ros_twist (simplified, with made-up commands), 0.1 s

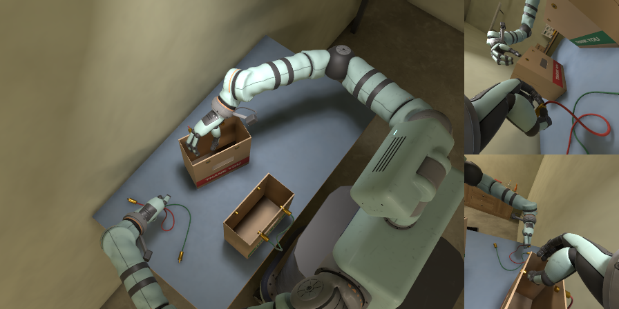R 517 63 212, -19 35 -92, 51 84 21, 32, tips 13 17 104, 18 61 105, 3 62 105. L 546 233 93, 19 -35 -92, 5 94 -35, 0, tips 14 -30 89, 16 -48 91, 5 -37 53. Base. Camera 172 406 1310, 23 -31 -92, -80 -60 0

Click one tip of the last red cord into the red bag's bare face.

right_twist: {linear: {x: 0.000, y: 0.000, z: 0.000}, angular: {x: 0.00, y: 0.00, z: 0.00}}
right_gripper: {position: 0.032}
right_thumb: {thumb_x: 0.000, thumb_y: 0.000, thumb_z: 0.000}
right_index: {index_x: 0.000, index_y: 0.000, index_z: 0.000}
right_middle: {middle_x: 0.000, middle_y: 0.000, middle_z: 0.000}
left_twist: {linear: {x: -0.112, y: -0.142, z: 0.099}, angular: {x: -0.13, y: -0.02, z: -0.52}}
left_gripper: {position: 0.001}
left_thumb: {thumb_x: 0.000, thumb_y: 0.000, thumb_z: 0.000}
left_index: {index_x: 0.000, index_y: 0.000, index_z: 0.000}
left_middle: {middle_x: 0.000, middle_y: 0.000, middle_z: 0.000}
cmd_vel: {linear: {x: 0.000, y: 0.000}, angular: {z: 0.00}}
